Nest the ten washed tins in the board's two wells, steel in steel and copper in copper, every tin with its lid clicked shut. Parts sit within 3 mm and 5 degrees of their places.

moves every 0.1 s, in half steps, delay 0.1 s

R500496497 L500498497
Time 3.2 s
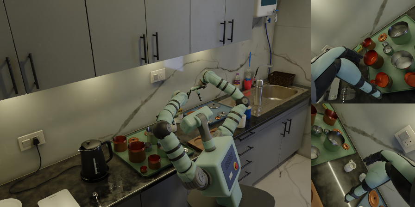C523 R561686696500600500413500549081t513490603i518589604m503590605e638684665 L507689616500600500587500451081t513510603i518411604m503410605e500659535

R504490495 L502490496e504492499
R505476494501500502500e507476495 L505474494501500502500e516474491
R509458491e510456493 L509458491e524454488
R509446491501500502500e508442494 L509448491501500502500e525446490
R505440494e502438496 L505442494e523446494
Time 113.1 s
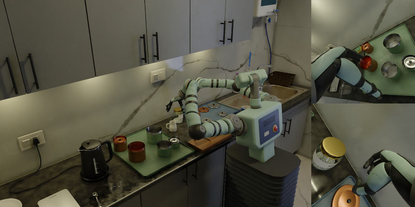C523 R560724778496600503417495556017t514519591i514560591m506537562e655685748 L524679634500600500593500463081t513510603i518411604m503410605e547680566

R532506524500502500500
R549512542500506500500
R565518557500508500500
R574520568500508500500
R579522571500510500500
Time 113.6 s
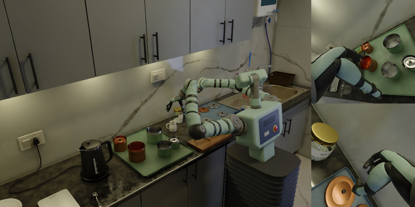C523 R568726786496600503419495558017t514519591i514560591m506537562e663686753 L524679634500600500593500463081t513510603i518411604m503410605e547680566

R581524570500512500500
R578526570500512500500e545514515
R574536568500510500500e540520511
R571548563500510500500e530526511
R557562550500510500500
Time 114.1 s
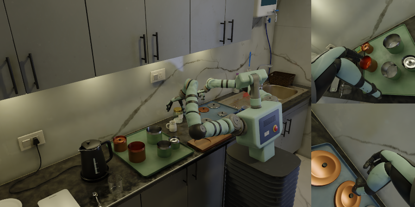C523 R591735808496600503426495567017t514519591i514560591m506537562e677691759 L524679634500600500593500463081t513510603i518411604m503410605e547680566

R541572535501510502500
R523562518501508502500
R510542508
R503520500502502499500
hold
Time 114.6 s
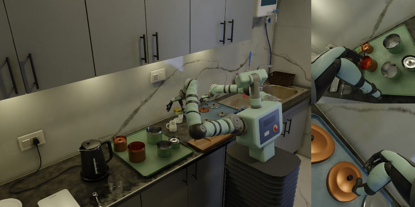C523 R600752817496600503431495572017t514519591i514560591m506537562e681699760 L524679635500600500593500463081t513510603i518411604m503410605e547680566

hold
R503496498
R503500498t500503500i500497500
R503510498t500505500i500495500
R500520497
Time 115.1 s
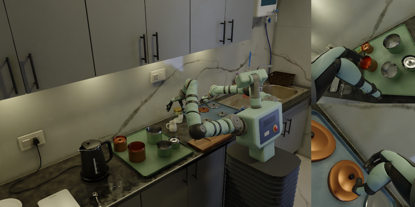C523 R600754817496600504431495572015t514520591i514559591m506537562e681700760 L524679634500600500593500463081t513510603i518411604m503410605e547680566

R500526497i500495500
R502530496i500495500
R502524496t500501500
R502514499t500502500i500495500
R502508499t501503500i501495500
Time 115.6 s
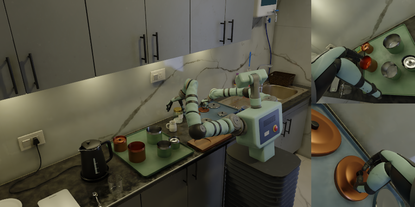C523 R600761816496600504431495572007t514524591i515552592m506537562e680704760 L524679634500600500593500463081t513510603i518411604m503410605e547680566

Rt501504500i501495500
R503500498i500501500
R503500498t500505497i501494497m500500499
Rt501512493i502488492m500500497
Rt502516490i504482488
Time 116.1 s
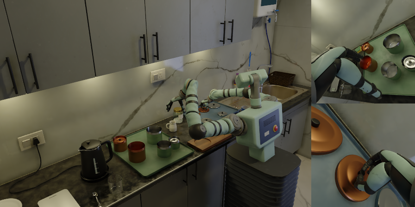C523 R600763816496600504431495572003t515527590i515549592m506537562e680705760 L524679634500600500593500463081t513510603i518411604m503410605e547680566

Rm500500497
Rt502518490i502482488m500500497
R503496498
R503482498m500500497
R502462499
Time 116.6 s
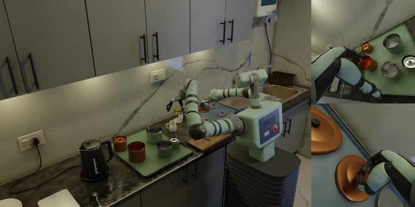C523 R600762816497600504431495572003t514527590i516548592m506537557e680705760 L524679634500600500593500463081t513510603i518411604m503410605e547680566

R499434496
R497412492m500500498
R494400487e494448499
R489396484
R486400480m500501498
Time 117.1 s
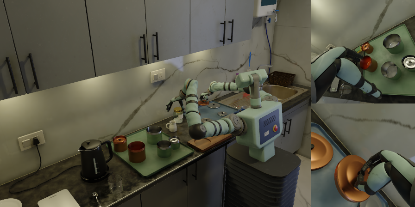C523 R599744815496600504431494572003t514527591i516548592m506537555e681695760 L524679634500600500593500463081t513510603i518411604m503410605e548680566

R483410480
R485430481
R490452485
R497474492
hold
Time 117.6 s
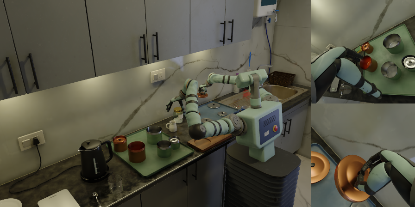C523 R594723810496600504431494572003t514527591i516548592m506538553e679685758 L524679634500600500593500463081t513510603i518411604m503410605e547680566

hold
hold
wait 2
B500502500
B500507500
B499513500
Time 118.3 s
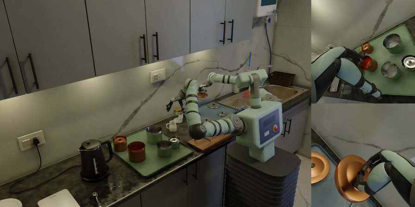C523 R594723810496600504431495572003t514527591i516548592m506538553e678685758 L524679634500600500593500463081t513510603i518411604m503410605e547680565

R498496494500500500500 B499518500
B499523500
B499529500
B499533500
B499538500
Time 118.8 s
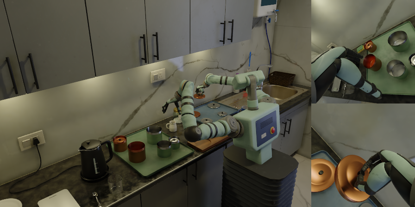C523 R586723803496600504431495572003t514527591i516548592m506538553e670685751 L516679627500600500593500463081t513510603i518411604m503410605e539680558

B498542500
B498546500
B498550500
B498555500
B498558500
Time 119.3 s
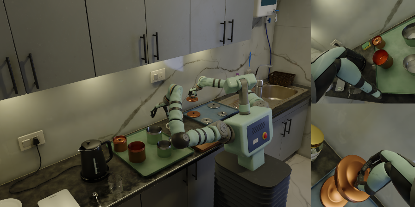C523 R567723787496600504431495572003t514527591i516548592m506538553e651685735 L497679612500600500593500463081t513510603i518411604m503410605e520680543

B498560500
R500496497 B498564500
B497566500
B497568500
B497569500
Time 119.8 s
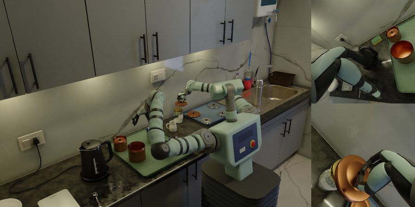C523 R541723765496600504431495572003t514527591i516548592m506538553e625685713 L471679589500600500593500463081t513510603i518411604m503410605e494680520

B497571500
B498572500
B498572500
B497572500
B497572499
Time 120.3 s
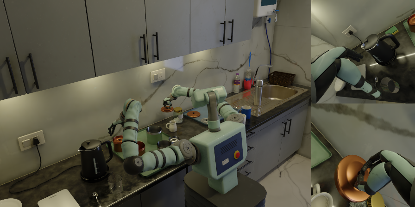C523 R510723739496600504431495572003t514527591i516548592m506538553e595685687 L440679563500600500593500463081t513510603i518411604m503410605e464680495

B497572500
B497571500
B498570500
B498568500
B497565500
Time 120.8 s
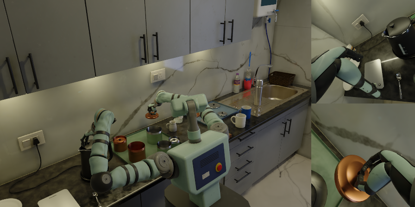C523 R480723713496600504431495572003t514527591i516548592m506538553e564685661 L410679537500600500593500463081t513510603i518411604m503410605e433680469

B497563500
B498560500
B498557500
B498554500
B498550500
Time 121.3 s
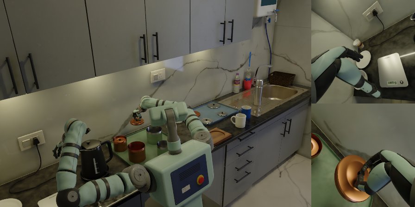C523 R454723691496600504431495572003t514527591i516548592m506538553e538685639 L383679515500600500593500463081t513510603i518411604m503410605e407680447

B498545500
B498541500
B499537500
B499533500
B499528499
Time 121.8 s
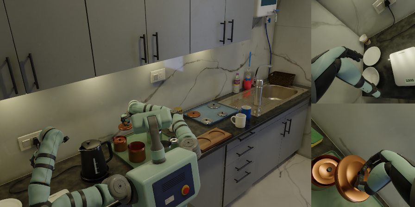C523 R435723675496600504431495572003t514527591i516548592m506538553e519685623 L365679499500600500593500463081t513510603i518411604m503410605e388679431

B499522499
B499517500
B500512500
B500507500
hold
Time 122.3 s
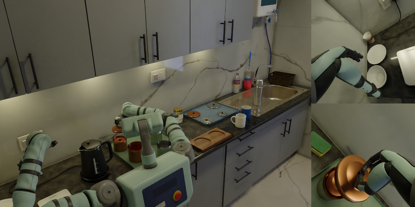C523 R426723667496600504431495572003t514527591i516548592m506538553e511685615 L356679492500600500593500462081t513510603i518411604m503410605e379679424

hold
hold
hold
hold
R500506500
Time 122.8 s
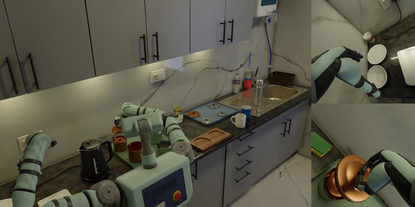C523 R426723667496600504431495572003t514527591i516548592m506538553e510685615 L355679492500600500593500462081t513510603i518411604m503410605e379680423

R500518503
R501534504
R502542506
R501536504
R501526502
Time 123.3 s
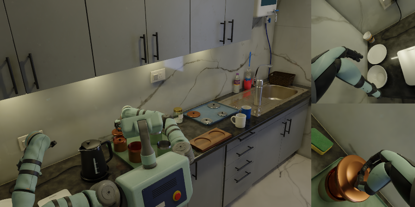C523 R425730668496600504431495572003t514527591i516548592m506538553e509689615 L355679492500600500593500462081t513510603i518411604m503410605e379680423

R503512498
hold
R503496498
hold
hold
hold
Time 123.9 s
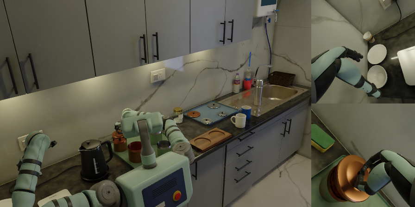C523 R425734669496600504431495572003t514527591i516548592m506538553e509691616 L355679492500600500593500462081t513510603i518411604m503410605e379680423

hold
R502498499
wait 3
R502508499
R503520498
R503526498
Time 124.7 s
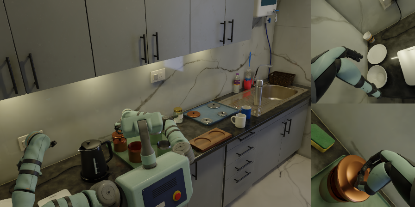C523 R425735669496600504431495572003t514527591i516548592m506538553e509691616 L355679492500600500593500462081t513510603i518411604m503410605e379680423

R503526498
R502520499
R502512499
R503510498t504518489
R503510498
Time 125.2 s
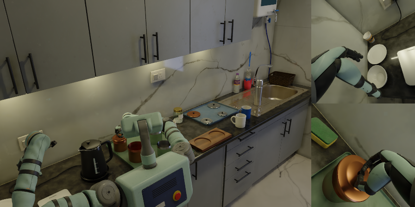C523 R425742669496600504431495572003t514527591i516548592m506538553e509695616 L355679492500600500593500462081t513510603i518411604m503410605e379680423

R503510498
R503510498
R502512499
R502518499
hold
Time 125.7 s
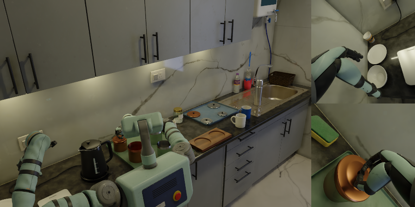C523 R425744669496600504431494572004t516527590i516548592m506538553e509696616 L356679491500600500593500462081t513510603i518411604m503410605e379680423

R502516499
Rt502518490
hold
R502514499
R502506499
R502498499
R502494499
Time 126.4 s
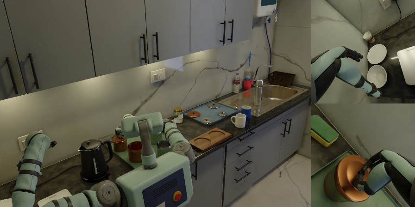C523 R425744669496600504431494573004t515527590i516548591m506538553e508696616 L355679491500600500593500462081t513510603i518411604m503410605e379679423

R502488499
R503476498
R504458495
R507436493e500468497
R511418488e505458497
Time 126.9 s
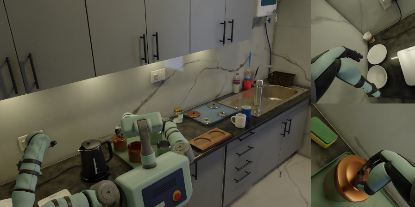C523 R425740669496600504431495572004t516527591i516548592m506538553e509694616 L355679492500600500593500462081t513510603i518411604m503410605e379680423

R521408478e520456498
R533410467e536454499
R547420455
R556432444
R563448436
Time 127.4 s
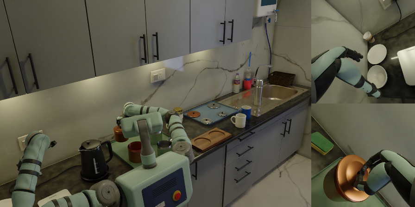C523 R432719662496600504431494572004t516527591i516548592m506538553e519681616 L355679492500600500593500462081t513510603i518411604m503410605e379680423

R567460431
R568470430
R568480430
R563496436
R551512447
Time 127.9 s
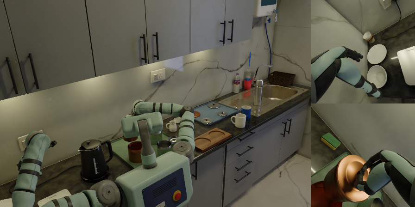C523 R450710644496600505431493572004t516527591i516548592m506538553e541674612 L355679492500600500593500462081t513510603i518411604m503410605e379679423

R531522468
R514524485
R505514494
R503502498499498498500
hold
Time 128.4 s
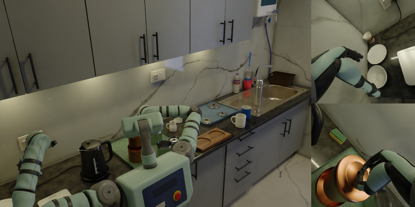C523 R457715636496600504431494572004t516527591i516548592m506538553e550675610 L355679492500600500593500462081t513510603i518411604m503410605e379679423

hold
hold
hold
hold
hold
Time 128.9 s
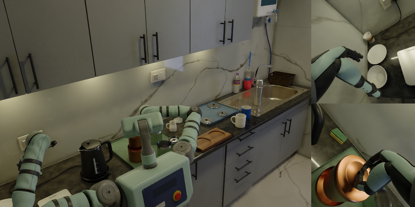C523 R457715636497600504431495572004t516527591i516548592m506538553e550675610 L355679492500600500593500462081t513510603i518411604m503410605e379679423

hold
R500502497
R499512496
R499524496
R500538497e498510504
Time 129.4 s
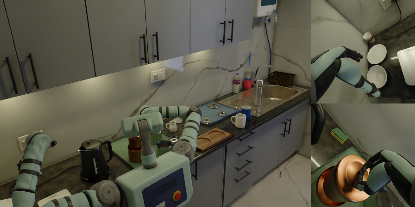C523 R457717636497600504431495572004t516527591i516548592m506538553e549676611 L355679492500600500593500462081t513510603i518411604m503410605e379679423

R502550499e495516506
R502554499e497518507
R502552499
R503548498
R502542496
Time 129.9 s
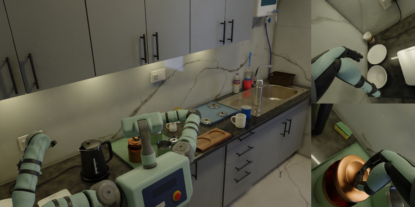C523 R456732636497600504431495572004t516527591i516548592m506538553e549680612 L355679492500600500593500462081t513510603i518411604m503410605e379680423

R502532496
R502524499
R502520499
R503512498
R502506496
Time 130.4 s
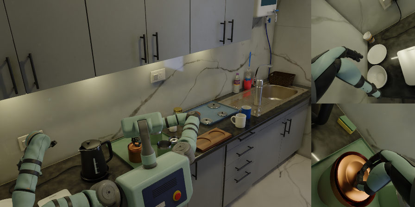C523 R457742636497600504431495572004t516527591i516548592m506538553e548684613 L355679492500600500593500462081t513510603i518411604m503410605e379680423

R500500497
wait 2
R502500499t501515492i503486491
R502498499t500505498i501495498
Rt500499500i500501500
Rt500498500
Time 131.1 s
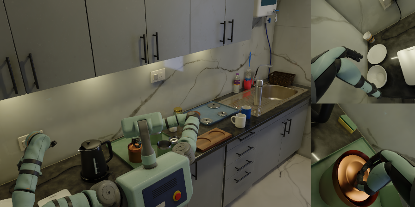C523 R457743636497600504431495572004t515526591i516548592m506538553e548685614 L355679492500600500593500462081t513510603i518411604m503410605e379680423

R502496499t500498500i500502500
R502492499t500497500i500503500
R502488499t500494501i499508500m500500501
R502482499t499492500i499510499m500499505
R502476499t499496499i499508499m500498506
R503470498t499499499m500499506
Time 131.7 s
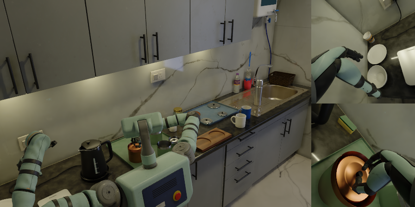C523 R457741636497600504431495572014t515520591i515556592m506537554e548684613 L355679492500600500593500462081t513510603i518411604m503410605e379680423

R502466499m500500505
R502468499
R502480499
Rm499500501
R502496499
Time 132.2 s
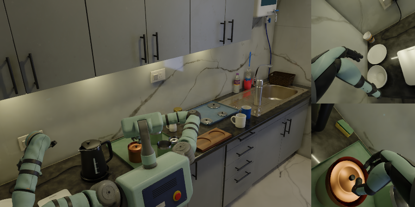C523 R457734636497600504431495572017t514519590i514560591m506536561e549682613 L355679492500600500593500462081t513510603i518411604m503410605e379680423

hold
R504494499m500500501
R507484503
R513474508500502500500
R533472523500510500500
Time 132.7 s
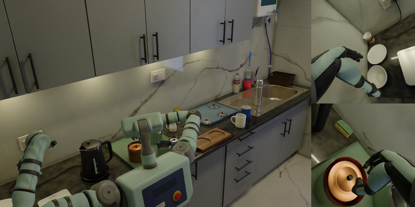C523 R457732637497600504431495572017t514519590i514560591m505536562e549681612 L355679492500600500593500462081t513510603i518411604m503410605e379680423

R555476540500518500500
R567488551500522500500
R575498558500522500500
R579504560500522500500
R577508558500524500500
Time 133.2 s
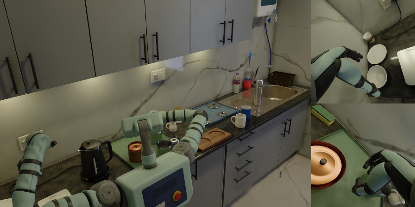C523 R474729650497600504445495583017t514519590i514560591m505536563e558680608 L356679492500600500593500462081t513510603i518411604m503410605e379680423

R576508556500524500500
R576508556502524499500
R576508559502524499500
R575508558502524499500e511498492
R571508553502522499500e508498494
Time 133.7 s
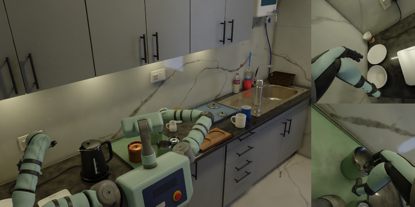C523 R495733667498600504465495594017t514519590i514560591m505536563e566681604 L356679492500600500593500462081t513510603i518411604m503410605e379680423

R565506547500520500500e505502497
R550504536500514500500
R530500523502510499500
R515498511
hold
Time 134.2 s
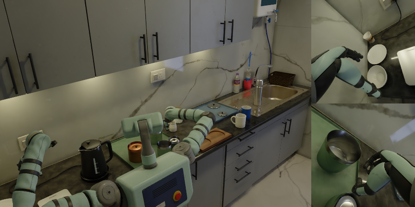C523 R508734677499600504478495598017t514519590i514560591m505536563e568681603 L356679492500600500593500462081t513510603i518411604m503410605e378680423

hold
hold
R500496497
hold
R500496497
hold
R499496498
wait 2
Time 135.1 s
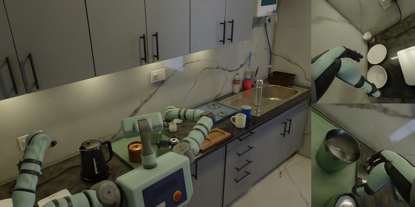C523 R508734677499600505479495598017t514519590i514560591m505536563e568681603 L356679492500600500593500462081t513510603i518411604m503410605e379680423

hold
B500496500
B501490500
B501483500
R507502503 B501475500
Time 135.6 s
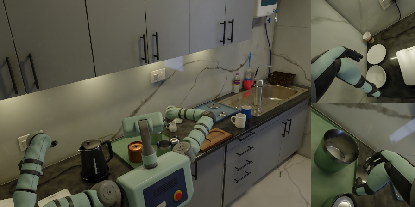C523 R509734679499600505479495598017t514519590i514560591m505536563e570681604 L357679493500600500593500462081t513510603i518411604m503410605e380680425

B502468500
B502462500
B503456500
B503451500
B503446500
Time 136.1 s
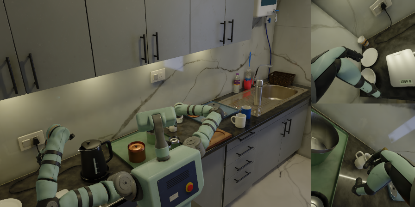C523 R525734693499600505479495598017t514519590i514560591m505536563e584681616 L373679507500600500593500462081t513510603i518411604m503410605e394680437

B503441500
B504437500
B504434500
B504432500
B504431500
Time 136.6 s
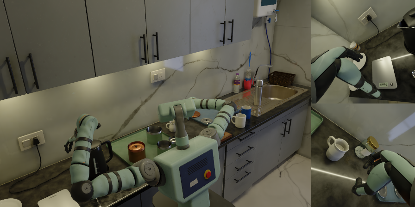C523 R551734716499600505479495598017t514519590i514560591m505536563e609681639 L399679530500600500593500462081t513510603i518411604m503410605e419680459

B504430500
B504430500
B504431500
B504432500
B504435500
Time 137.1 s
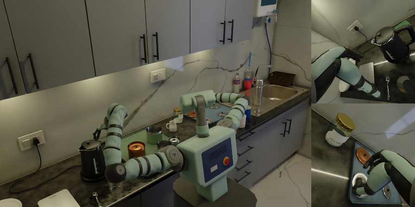C523 R581734741499600505479495598017t514519590i514560591m505536563e638681664 L428679556500600500593500462081t513510603i518411604m503410605e448680485

B504438500
B503442500
B503446500
B503451500
B502457500
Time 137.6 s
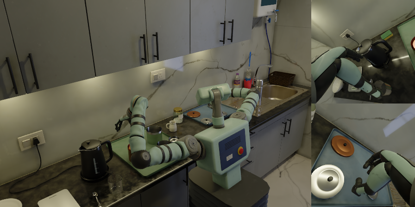C523 R605735763499600505479495598017t514519590i514560591m505536563e663681686 L453679578500600500593500462081t513510603i518411604m503410605e474680507

B502463500
B502469500
B501476500
B501483500
B501491500
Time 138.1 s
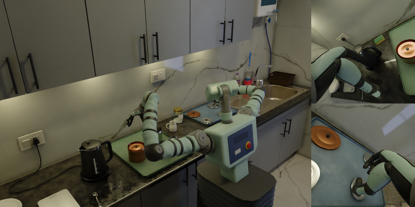C523 R619735775499600505479495598017t514519590i514560591m505536563e678681699 L467679589500600500593500462081t513510603i518411604m503410605e489680520

hold
hold
hold
hold
hold
